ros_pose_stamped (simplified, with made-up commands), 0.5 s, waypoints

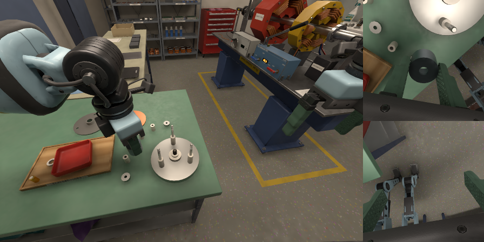R 376 -300 232, -1 0 -100, 0 -100 0, 110. L 404 118 153, 0 -1 -100, -80 -60 0, 37. Base. Camera 189 -2 450, 71 -2 -70, -3 -100 0
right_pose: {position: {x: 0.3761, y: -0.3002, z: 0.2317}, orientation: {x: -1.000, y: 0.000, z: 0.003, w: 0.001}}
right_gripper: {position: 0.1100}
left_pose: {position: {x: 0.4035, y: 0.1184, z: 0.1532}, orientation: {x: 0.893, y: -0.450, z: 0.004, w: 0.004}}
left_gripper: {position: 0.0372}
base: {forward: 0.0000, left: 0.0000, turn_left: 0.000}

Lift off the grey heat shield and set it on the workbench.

right_pose: {position: {x: 0.3761, y: -0.3003, z: 0.2315}, orientation: {x: -1.000, y: 0.000, z: 0.000, w: 0.000}}
left_pose: {position: {x: 0.3655, y: 0.2184, z: 0.0912}, orientation: {x: 0.893, y: -0.450, z: 0.002, w: 0.003}}
left_gripper: {position: 0.0272}
base: {forward: -0.0003, left: -0.0002, turn_left: 0.000}
